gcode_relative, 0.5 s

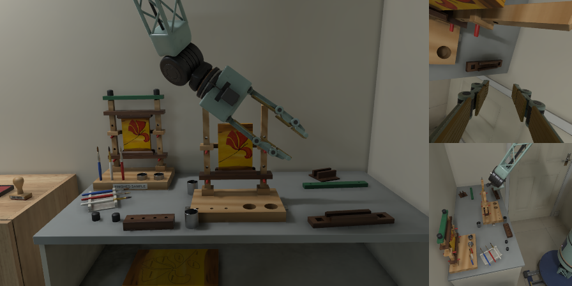R 831 -64 221, 43 -68 -59, 48 -37 79, 56. Base. Camera 133 -440 402, 72 65 -23, 67 -74 -2

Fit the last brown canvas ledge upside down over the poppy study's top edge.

G91 G1 X11.0 Y-17.4 Z-31.5 A-11.0 B12.4 C11.2 S60.4
